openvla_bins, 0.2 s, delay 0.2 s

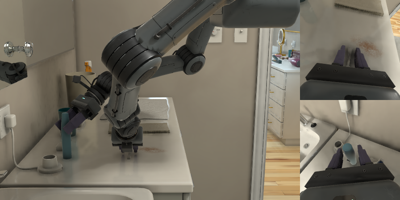R -273 85 1228, -64 67 -37, -61 -17 77, 47. L -69 158 1285, 1 47 89, 100 -1 -1, 31. Base. Camera 446, -1 -98 -21

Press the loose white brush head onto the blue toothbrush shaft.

128 128 128 128 128 128 1 128 128 128 128 128 128 1 128 128 128
